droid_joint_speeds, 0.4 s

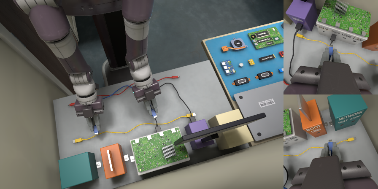R joints -2 30 74 67 13 -31 -4, 501 -204 90, 63 -10 -77, -15 -99 1, 15. L joints -31 47 47 78 46 -34 -9, 498 31 89, 64 9 -77, 13 -99 -1, 15. Torso joints 858. Base. Camera 684 -57 813, -34 8 -94, 27 96 -1

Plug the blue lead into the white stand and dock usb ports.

[0.07, 0.11, -0.07, -0.13, -0.25, 0.07, 0.06, 1.00, 0.06, 0.09, -0.05, -0.11, -0.11, 0.06, -0.07, 1.00, 0.000, 0.000, 0.000, 0.000]
